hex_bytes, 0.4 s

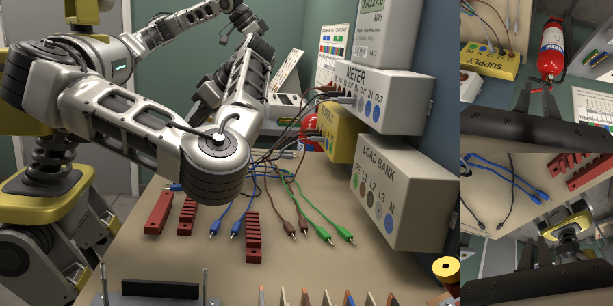R -73 192 738, -58 76 29, -45 0 -89, 8. L 129 68 1096, 64 77 -2, 4 0 100, 21. Base. Camera 334, 1 32 95, 100 -4 0

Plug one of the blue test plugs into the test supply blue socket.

A1588FB424DE809460EA9800800800800800800CFB800800800
